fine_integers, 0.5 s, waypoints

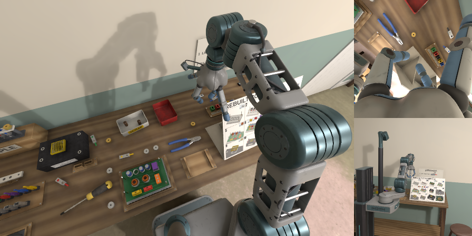R 204 542 249, 0 0 -100, 99 16 0, 28, tips 0 -24 157, 124 0 138, 0 23 157, -124 0 138. Base. Head 70 58. Camera -38 228 696, 18 50 -85, 94 -34 0
20380,54171,24892,-20340,-23934,-16,2832,0,-2413,15717,12373,0,13842,0,2318,15696,-12374,0,13841,0,0,0,12205,10118

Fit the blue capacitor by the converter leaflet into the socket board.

20437,54164,24849,-20328,-23934,-8,2871,0,-2348,15728,12401,0,13878,0,2352,15709,-12321,0,13850,11253,24,38,12191,10119
